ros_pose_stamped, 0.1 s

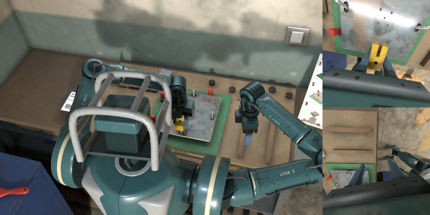R 366 -266 222, -1 0 -100, -97 -25 0, 64. L 437 0 121, -1 0 -100, 0 -100 0, 36. Base. Camera -429 -300 1280, 60 26 -76, 30 -95 -9
right_pose: {position: {x: 0.3656, y: -0.2664, z: 0.2216}, orientation: {x: 0.792, y: -0.611, z: -0.003, w: 0.000}}
right_gripper: {position: 0.0644}
left_pose: {position: {x: 0.4366, y: -0.0004, z: 0.1205}, orientation: {x: 1.000, y: 0.001, z: -0.004, w: 0.002}}
left_gripper: {position: 0.0359}
base: {forward: 0.0000, left: 0.0000, turn_left: 0.000}

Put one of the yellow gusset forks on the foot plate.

right_pose: {position: {x: 0.3653, y: -0.2664, z: 0.2217}, orientation: {x: 0.792, y: -0.611, z: -0.003, w: 0.000}}
left_pose: {position: {x: 0.4359, y: -0.0004, z: 0.1158}, orientation: {x: 1.000, y: 0.005, z: 0.001, w: 0.000}}
left_gripper: {position: 0.0000}
